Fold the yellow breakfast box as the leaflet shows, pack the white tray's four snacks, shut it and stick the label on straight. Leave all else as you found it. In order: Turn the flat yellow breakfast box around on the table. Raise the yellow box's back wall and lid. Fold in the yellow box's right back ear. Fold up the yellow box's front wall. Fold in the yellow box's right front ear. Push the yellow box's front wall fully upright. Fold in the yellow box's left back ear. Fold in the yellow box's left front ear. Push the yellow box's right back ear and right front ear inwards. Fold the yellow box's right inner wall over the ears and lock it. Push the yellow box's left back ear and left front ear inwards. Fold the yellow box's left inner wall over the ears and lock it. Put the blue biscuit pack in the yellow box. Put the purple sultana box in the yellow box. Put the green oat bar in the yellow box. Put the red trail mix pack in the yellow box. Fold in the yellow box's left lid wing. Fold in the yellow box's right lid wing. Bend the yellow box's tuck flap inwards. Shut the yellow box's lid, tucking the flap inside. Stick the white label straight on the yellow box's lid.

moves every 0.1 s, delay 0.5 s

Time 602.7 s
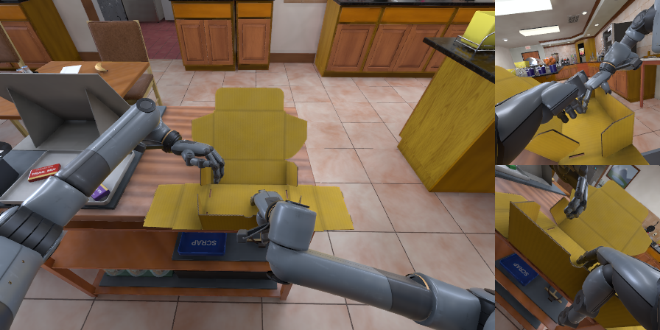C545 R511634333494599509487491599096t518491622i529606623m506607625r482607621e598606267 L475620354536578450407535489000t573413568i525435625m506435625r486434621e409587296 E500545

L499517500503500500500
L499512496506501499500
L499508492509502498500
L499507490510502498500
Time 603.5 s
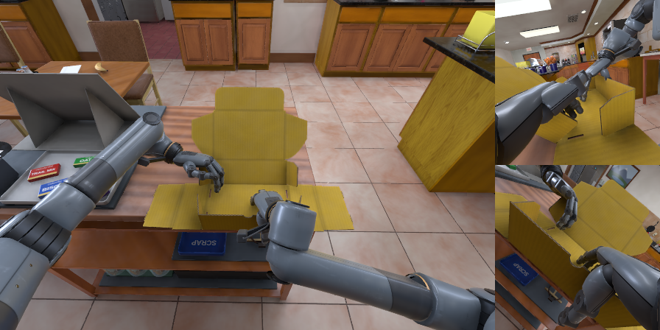C545 R511634333494599509487491599096t517491622i529606623m506607625r482607621e598606267 L474631355538580454408538490000t573413568i525435625m506435625r486434621e411590295 E500545

L500508487500500499500
L500509491501500499500
L500509496502501499500
L500509500504502498500
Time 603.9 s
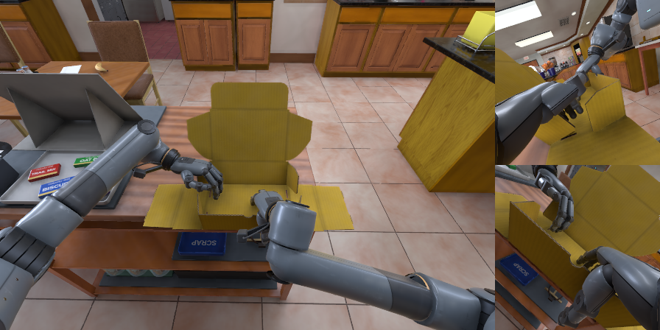C545 R511634333494599509487491599096t517491622i529606623m506607625r482607621e598606267 L474633350539585464409541497000t573413568i525435625m506435625r486434621e405592289 E500545

L501510503506501497500
L501510504505501498500
Rm500488502 L500509503502501499500
Lt499501500m500500499
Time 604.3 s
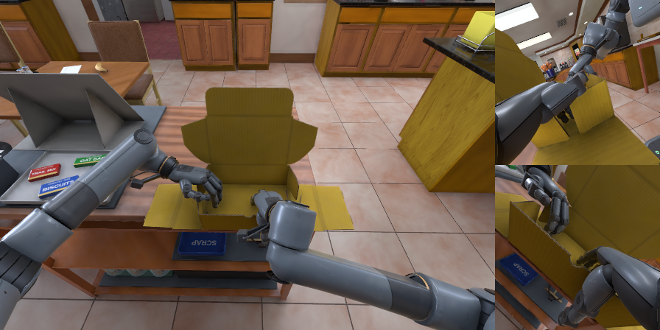C545 R511634333494599509487491599096t517491622i529606623m506607625r482607621e598606267 L474635345539586466409541499000t573413568i525435625m506435625r486434621e402594284 E500545

Rt500497500 L500508502t501503500m500501499
Rt500496500 Lt503505501
Rm500487502 Lt503506501
Rt500498500 Lt501505502r500500501
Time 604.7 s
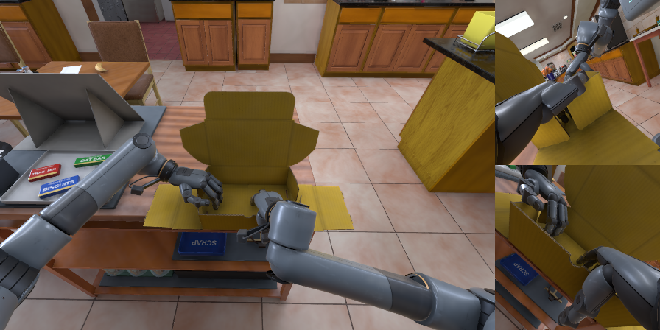C545 R511634333495599509487491599096t517491622i529606623m506608625r482607621e598606268 L474637346542587475411544506000t573413567i525435625m506434625r486434621e402596283 E500545

Lt497502502m500500501
Lt492498502
Lt488495502r500500499
Lt487492501
